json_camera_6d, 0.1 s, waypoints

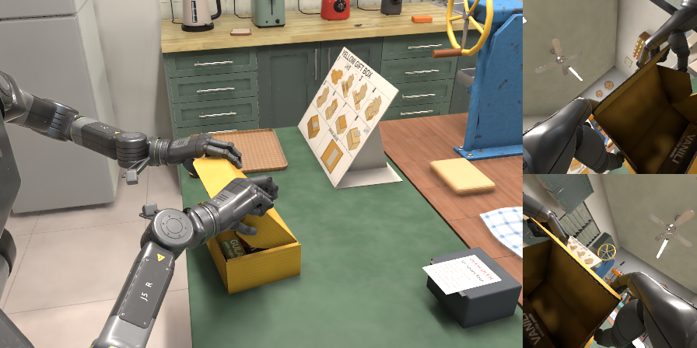R -2 71 937, 57 36 74, 44 -89 10, 62, tips 15 7 125, 24 84 125, 6 85 125, -10 40 66, -21 39 60. L -76 -2 1101, 79 54 28, -60 60 53, 56, tips 14 -13 124, 23 -85 125, 6 -81 125, -10 -40 65, -21 -39 58. Base. Camera 688, -3 -87 -49
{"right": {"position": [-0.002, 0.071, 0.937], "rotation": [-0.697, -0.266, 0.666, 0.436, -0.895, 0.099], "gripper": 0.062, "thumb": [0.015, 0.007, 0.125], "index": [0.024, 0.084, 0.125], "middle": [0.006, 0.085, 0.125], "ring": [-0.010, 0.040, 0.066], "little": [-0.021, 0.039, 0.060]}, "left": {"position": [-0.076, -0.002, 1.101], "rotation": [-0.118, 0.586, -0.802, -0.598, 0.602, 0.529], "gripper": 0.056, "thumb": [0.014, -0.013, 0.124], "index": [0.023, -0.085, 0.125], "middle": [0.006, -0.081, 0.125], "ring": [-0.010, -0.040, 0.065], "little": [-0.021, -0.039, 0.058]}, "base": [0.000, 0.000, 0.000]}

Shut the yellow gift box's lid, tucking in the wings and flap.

{"right": {"position": [-0.012, 0.082, 0.938], "rotation": [-0.696, -0.236, 0.678, 0.386, -0.919, 0.077], "gripper": 0.060, "thumb": [0.016, 0.009, 0.125], "index": [0.024, 0.084, 0.125], "middle": [0.006, 0.085, 0.126], "ring": [-0.010, 0.040, 0.066], "little": [-0.022, 0.039, 0.059]}, "left": {"position": [-0.091, 0.011, 1.108], "rotation": [-0.118, 0.568, -0.815, -0.640, 0.584, 0.499], "gripper": 0.048, "thumb": [0.016, -0.016, 0.124], "index": [0.023, -0.081, 0.125], "middle": [0.006, -0.079, 0.125], "ring": [-0.010, -0.040, 0.062], "little": [-0.020, -0.039, 0.055]}, "base": [0.000, 0.000, 0.000]}
